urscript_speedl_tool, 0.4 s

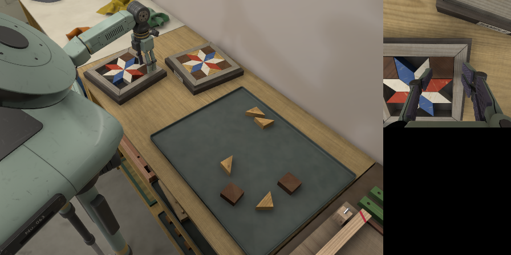R -207 808 1064, 0 100 0, 72 0 -69, 62. Base. Camera 882, 0 76 65, 100 1 0

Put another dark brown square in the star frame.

speedl(in_tool([-0.013, 0.219, -0.025, 0.00, 0.00, 0.03]), a=5)
rq_move(112)
set_base([0.000, 0.000, 0.000])
